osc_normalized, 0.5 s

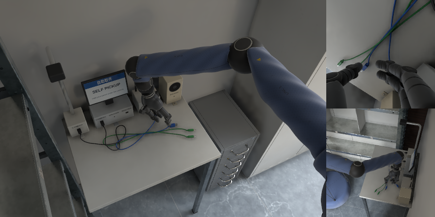R 876 -172 50, -13 -22 -97, 91 35 -20, 36, tips 0 -60 177, 15 -4 167, -15 0 170. Base. Camera 166 248 1166, 53 -33 -78, -51 -86 2

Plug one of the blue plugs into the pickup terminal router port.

[-0.015, -0.060, -0.063, -0.181, 0.217, -0.499, 0.53, 0.000, 0.000, 0.000, 0.000, 0.000, 0.000, 0.000, 0.000, 0.000, 0.000, 0.000, 0.000]
